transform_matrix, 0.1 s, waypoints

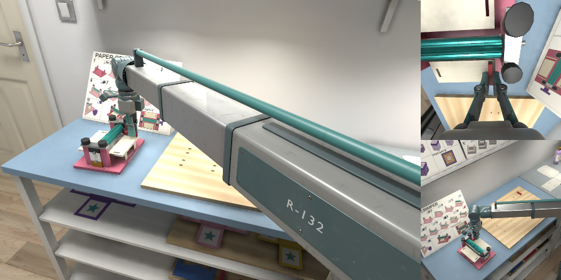R 708 -602 72, 0 1 -100, 7 -100 -1, 7. Base. Camera 279 109 529, 17 -84 -52, -97 -23 5
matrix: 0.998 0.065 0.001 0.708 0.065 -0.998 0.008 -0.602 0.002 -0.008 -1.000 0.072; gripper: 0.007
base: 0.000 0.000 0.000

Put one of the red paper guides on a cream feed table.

matrix: 0.998 0.065 0.002 0.708 0.065 -0.998 0.008 -0.602 0.002 -0.008 -1.000 0.073; gripper: 0.016
